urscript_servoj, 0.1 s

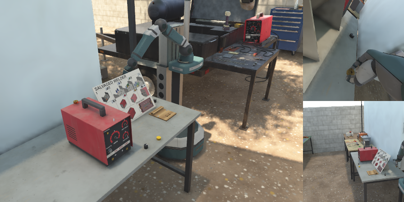R joints 105 43 96 4 0, -85 -617 65, 0 0 -100, -25 -97 0, 9, tips 15 29 124, 17 62 125, 7 44 64. Torso joints 568. Base. Camera 1189 -1648 816, -61 65 -46, 74 68 -2
servoj([1.8254, 0.7456, 1.6764, 0.0720, -0.0021])
rq_move(230)
set_thumb([0.015, 0.029, 0.124])
set_index([0.017, 0.062, 0.125])
set_middle([0.007, 0.044, 0.064])
set_torso([0.568])
set_base([0.000, 0.000, 0.0000])

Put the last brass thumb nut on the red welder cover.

servoj([1.8253, 0.7163, 1.7106, 0.0661, -0.0020])
rq_move(255)
set_thumb([0.017, 0.044, 0.119])
set_index([0.018, 0.047, 0.120])
set_middle([0.007, 0.044, 0.063])
set_base([0.000, 0.000, -0.0001])
